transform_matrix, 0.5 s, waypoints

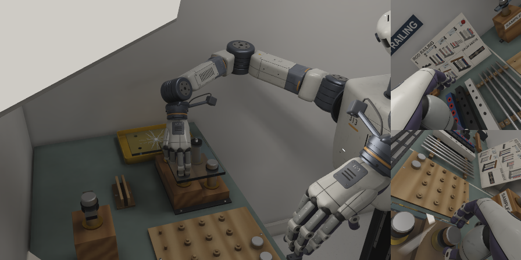R 549 -219 927, 0 0 -100, 24 97 0, 43, tips 15 18 124, 24 76 125, 6 76 125, -10 40 66, -21 39 59. L 459 306 1135, 0 0 -100, -100 0 0, 96, tips 15 12 123, 21 -106 124, 4 -106 125, -13 -107 122, -28 -104 102. Base. Camera 798 692 1596, -26 -83 -50, -96 30 0
right matrix: -0.970 0.242 -0.003 0.549 0.242 0.970 -0.003 -0.219 0.002 -0.003 -1.000 0.927; gripper: 0.043; thumb: 0.015 0.018 0.124; index: 0.024 0.076 0.125; middle: 0.006 0.076 0.125; ring: -0.010 0.040 0.066; little: -0.021 0.039 0.059
left matrix: 0.000 -1.000 0.000 0.459 -1.000 0.000 0.000 0.306 0.000 0.000 -1.000 1.135; gripper: 0.096; thumb: 0.015 0.012 0.123; index: 0.021 -0.106 0.124; middle: 0.004 -0.106 0.125; ring: -0.013 -0.107 0.122; little: -0.028 -0.104 0.102
base: 0.000 0.000 0.000

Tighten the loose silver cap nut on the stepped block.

right matrix: -0.604 -0.797 0.007 0.549 -0.797 0.604 -0.007 -0.218 0.001 -0.009 -1.000 0.926; middle: 0.007 0.077 0.125; ring: -0.010 0.040 0.065
left matrix: 0.000 -1.000 0.000 0.460 -1.000 0.000 -0.001 0.306 0.001 0.000 -1.000 1.135
